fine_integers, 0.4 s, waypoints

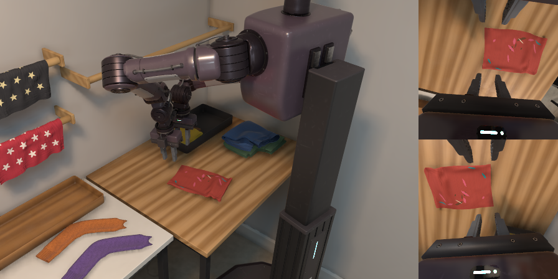R 462 93 937, -6 1 -100, 88 47 -5, 30. L 403 200 937, -2 -12 -99, -88 -48 7, 31. Base. Camera -626 895 1822, 63 -55 -54, -64 -77 3
46177,9265,93727,-15810,-26475,411,2976,40340,19960,93712,26093,-15430,676,3100,0,0,0

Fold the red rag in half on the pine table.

46132,9306,84280,-15810,-26476,409,2976,40308,19969,84207,26094,-15429,679,3100,-2,-6,0
